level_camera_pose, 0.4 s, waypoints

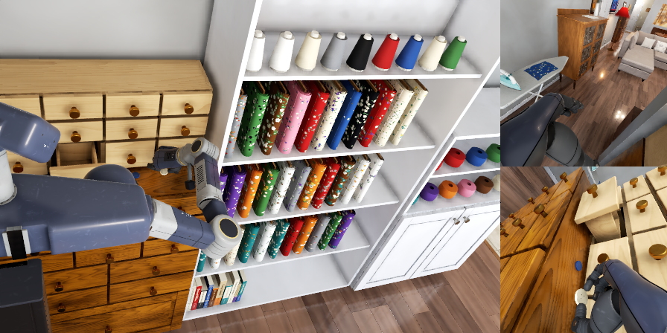R -48 1140 1131, -1 88 47, -100 0 -2, 12, tips 17 28 107, 17 65 108, 6 44 67, -10 42 59, -21 40 53. L -794 796 776, 34 73 60, 91 -9 -41, 96, tips 15 12 123, 21 -106 124, 4 -106 125, -13 -107 122, -28 -104 102. Camera 2270, 15 68 72, 98 -21 0
R488785533499588547400500498012t500500500i500500500m500500500r500500500l500500500 L302699444534573560591491459096t500500500i500500500m500500500r500500500l500500500

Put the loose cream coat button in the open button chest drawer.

R470767525485587547402493481008t500502499i500497499m500501500
